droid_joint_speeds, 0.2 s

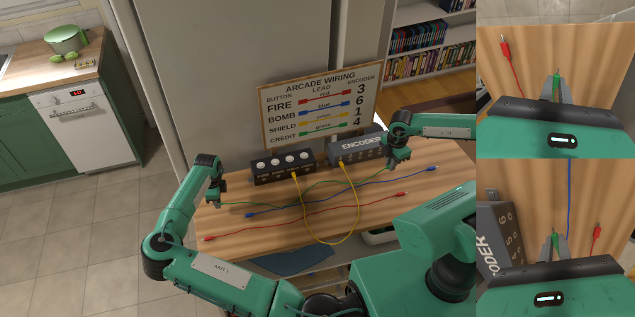R joints 103 40 -110 95 -81 77 -48, 627 -213 53, 1 1 -100, -98 -19 -1, 13. L joints 107 58 -116 87 -81 79 -76, 631 441 58, 1 1 -100, 98 -20 1, 13. Torso joints 618. Base. Camera -211 376 1130, 70 -3 -72, -18 -98 -13

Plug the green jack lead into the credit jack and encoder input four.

[0.06, -0.06, 0.06, -0.03, 0.06, 0.08, -0.86, 1.00, 0.01, -0.29, 0.12, 0.27, 0.02, 0.01, -0.33, 1.00, 0.001, 0.000, 0.000, 0.00]
